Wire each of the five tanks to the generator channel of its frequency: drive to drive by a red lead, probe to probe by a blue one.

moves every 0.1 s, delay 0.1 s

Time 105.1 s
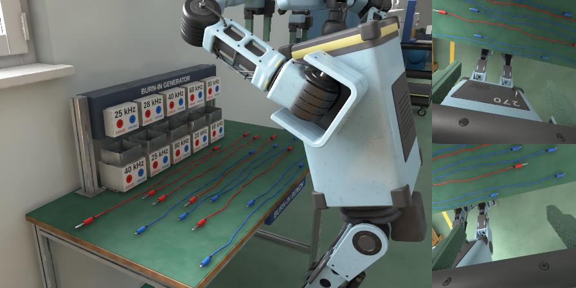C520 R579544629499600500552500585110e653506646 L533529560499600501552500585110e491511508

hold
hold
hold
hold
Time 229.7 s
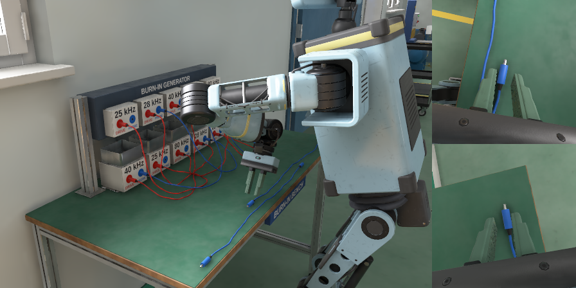C520 R623646677527587542585500447022e669556676 L528645529473587458415500553022e489565509

R503515500 L498514498
R500512501 L499512499
R500509500 L500510500
R500506500 L500507500
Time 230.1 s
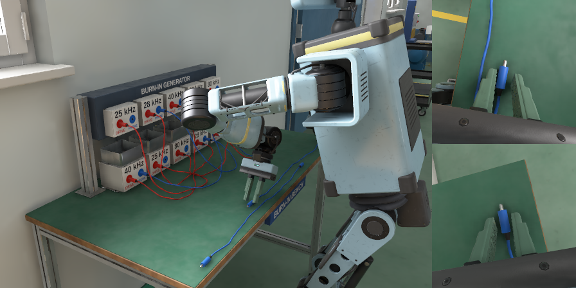C520 R624652678527587542584500446022e667558677 L527650528473586458416500554022e489568508

R500504500
hold
hold
R500502500500500500479 L500501500500500500478
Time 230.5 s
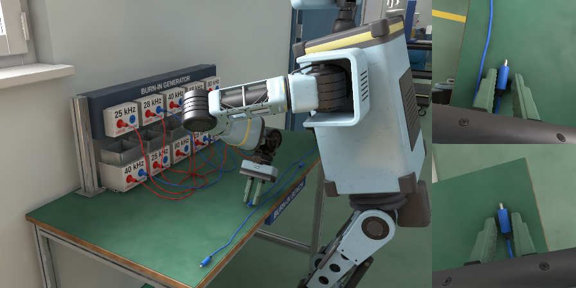C520 R624652677527587542584500446022e666559677 L528652528473587458416500554022e490569509

hold
hold
hold
R501501500
hold
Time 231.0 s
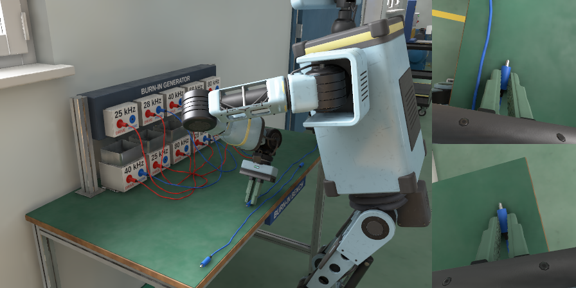C520 R624652677527586542584500446011e666559677 L527652528472586458416500554011e490569509

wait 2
R499497501 L499497501500501500500
R497492501499499500500 L498493503500502500500
R493484502500497500500 L495485506501503500500
R488478503500495500500 L493480509501505500500
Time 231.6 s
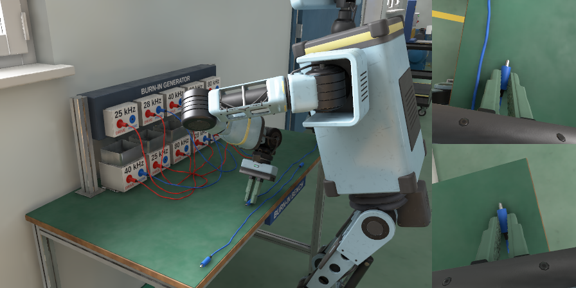C520 R623651678527587542584500446011e667558677 L527650529472587459417500556011e490568509

R482473503500492500500 L491477515501507500500
R477470503500489500500 L490478522501510500500
R470469503500486500500 L489481529501513500500
R465470503500484500500 L489485534502515500500
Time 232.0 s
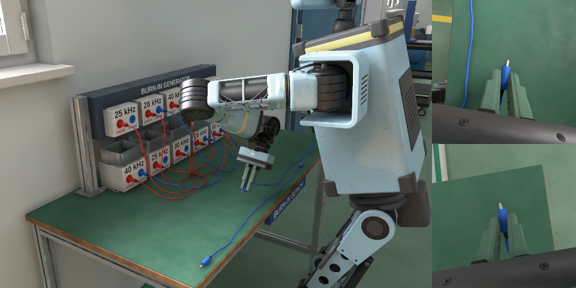C520 R614638679521587545591500459011e668556677 L523640536467587464425498566011e489559512

R461471503500482499500 L490488538502517501500
R459471502500481500500 L490490541503518501500e506484522
R458471501500481500500 L491490543503518500500
R458471501500481500500e478491507 L491490543503518500500
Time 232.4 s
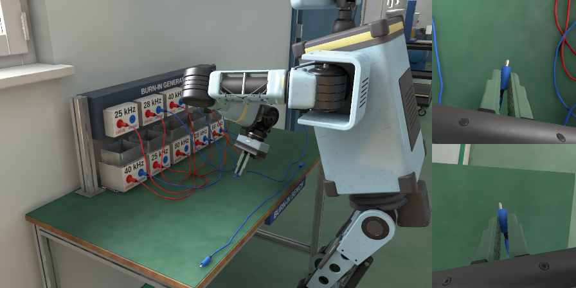C520 R597625680508587549599500485011e660554679 L518635553458588477444496583011e491552521

R457471501500481500500 L491491543503519501500
R457471501500481501500 L491491542503519501500
R458472501500481501500 L492491542503518500500
R458471501500481500500 L491490543503518500500
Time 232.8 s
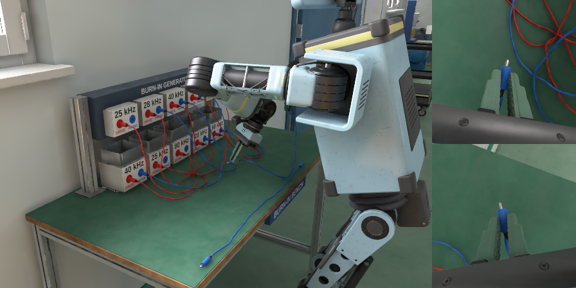C520 R581614680496587549600500510011e653551681 L515631569454588490466493594011e493549525

R458472500500481500500 L490492541503519501500
R458474499500480500500 L488495539503519501500
R459479499500480500500e479488502 L483499535503518500500
R459483498500481501500 L479504530502518500500
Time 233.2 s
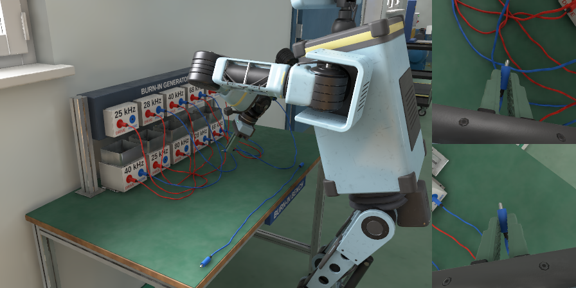C520 R560601680480587545591500541011e642546683 L509627589453588509496488599011e495545529

R459487497500481501500 L474511525502518500500
R459491496500481500500 L471515523503519501500
R460493495500481500500 L470517521503519501500
R461493496500481500500 L471517521503518500500
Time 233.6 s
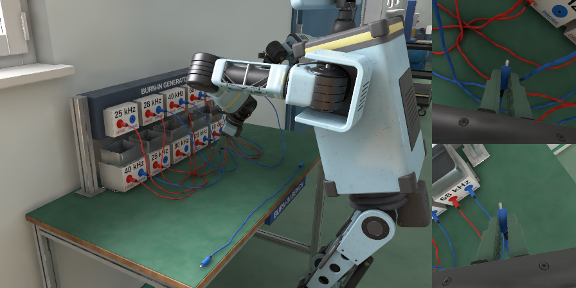C520 R545596678469587538578500563011e634544683 L499631599456587522520486597011e494547527

R462494499500482501500 L474516522503516500500
R463496502500485501500 L480515523502514500500
R468499505500489500500 L488512524502511500500
R474501507500492500500e483497497 L494509522502508500500
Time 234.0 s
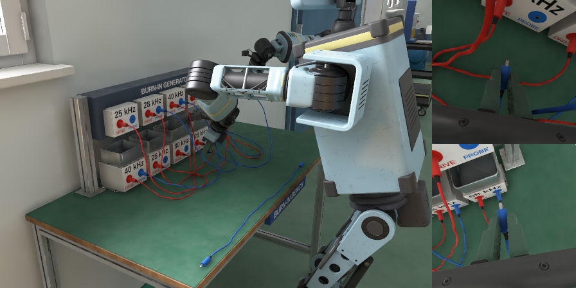C520 R528593678460587529559500581011e624543682 L488638608462586535543483589011e493552526

R483501507500495501500 L498506517501505500500
R490500505500497501500 L500504511
R496501503 L501502505500501500500
L501500502
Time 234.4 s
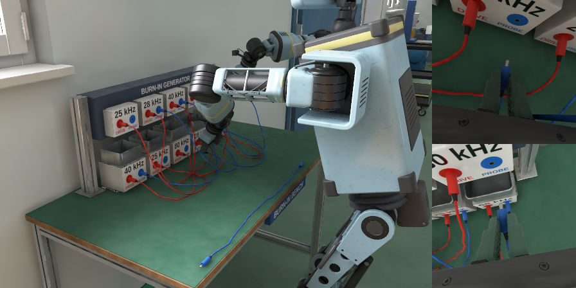C520 R520594680457587525552500586011e619542681 L486641616466585539550482585011e495555530

hold
hold
hold
hold
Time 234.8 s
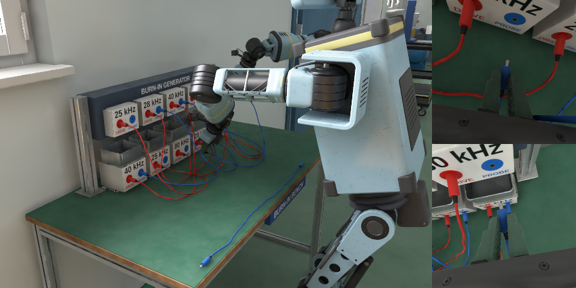C520 R519594681457587525552500586011e618542681 L486641616466585539551482584011e495555530

hold
R496500502 L496500502
R492500504 L491500505
R487501507501501500500 L487501509
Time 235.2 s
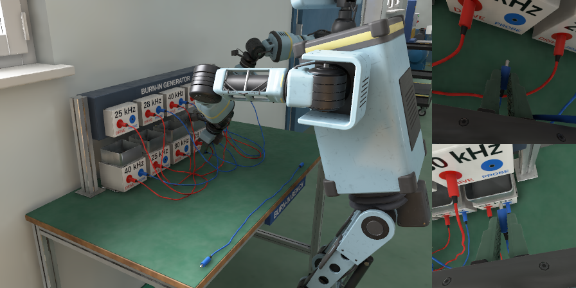C520 R519594681457587525552500586011e618542681 L486641617466585539551482584011e495555530

R484501510501501501500 L483501510
R484500510 L482500511
R485499509 L484500510
R487499507 L487500508
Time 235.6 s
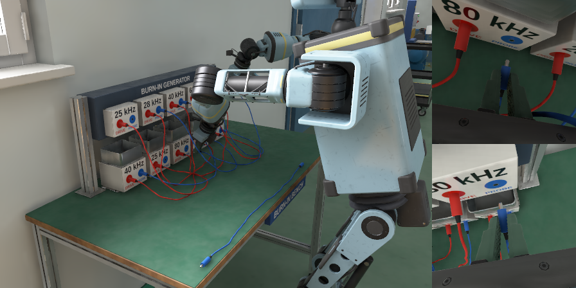C520 R512594685457586526552500585011e611543680 L478641621466586539551482584011e497558533

R490500506 L489500506
R491500505 L491500506
R492500505 L492500505
R491500506 L492500505
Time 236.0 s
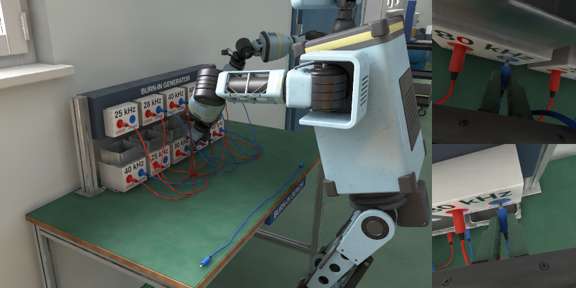C520 R508594687457586526552500585011e608543679 L474641624466585539551482584011e498559535

R488500508501501501500 L489500507
R487501509 L486500509
R485501510501500502500 L485500509
R485501510 L485500510
